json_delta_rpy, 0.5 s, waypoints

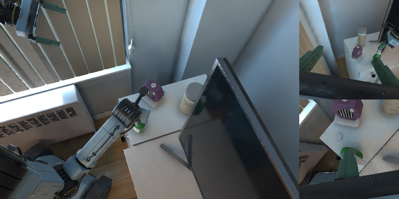R 398 -332 166, 42 5 -91, 14 -99 1, 0. L 471 1 398, 41 -84 -34, -91 -34 -25, 110. Camera 83 -503 1029, 40 16 -90, 44 -90 4

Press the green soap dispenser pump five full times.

{"right": {"position": {"x": -0.3, "y": -0.4, "z": 16.2}, "rotation": {"roll": 0.3, "pitch": 1.3, "yaw": 0.0}}, "left": {"position": {"x": 1.7, "y": -1.3, "z": -0.4}, "rotation": {"roll": 0.1, "pitch": 0.1, "yaw": 0.0}}}
